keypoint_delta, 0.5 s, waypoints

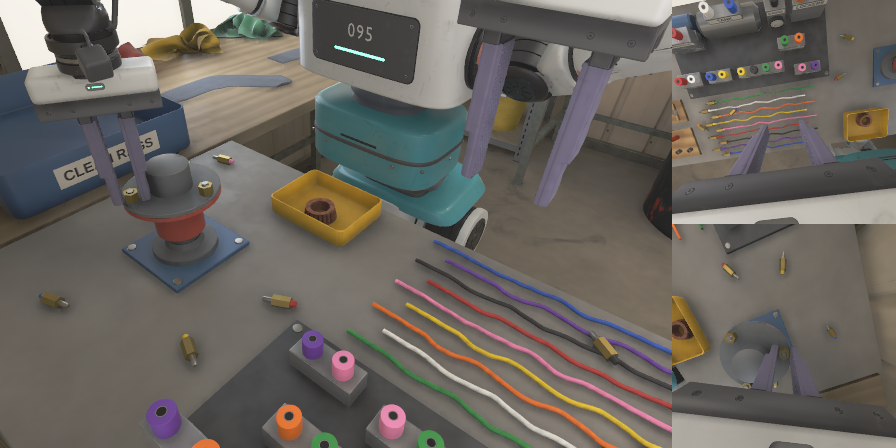R -268 342 497, 0 100 0, -92 -1 -38, 23. L 157 208 338, 0 100 0, -78 0 63, 56. Base. Camera 1326, 1 62 79, 100 -2 0

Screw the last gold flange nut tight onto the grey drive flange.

R500501499463499527537499474 L500500500 B500500500
